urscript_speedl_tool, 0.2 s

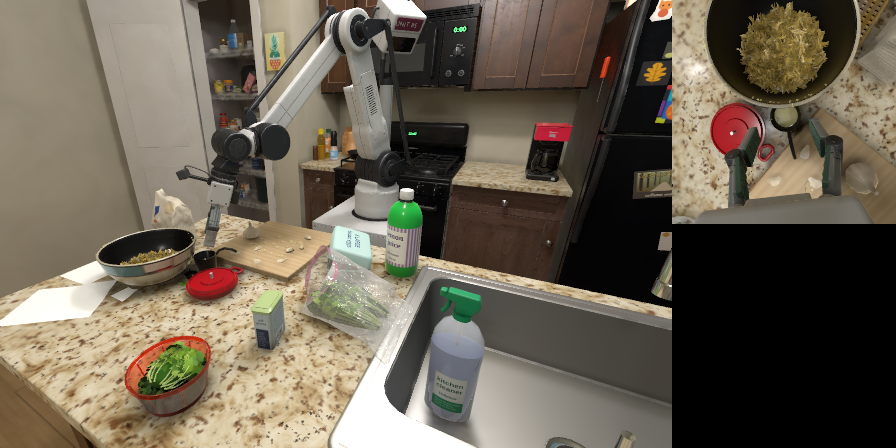R -338 335 757, -32 94 -13, -35 1 94, 73. Base. Camera 1344, 0 37 93, 100 1 0

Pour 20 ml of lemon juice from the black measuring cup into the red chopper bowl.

speedl(in_tool([0.001, 0.002, 0.012, 0.00, 0.00, 0.00]), a=5)
rq_move(107)
set_base([0.000, 0.000, 0.00])
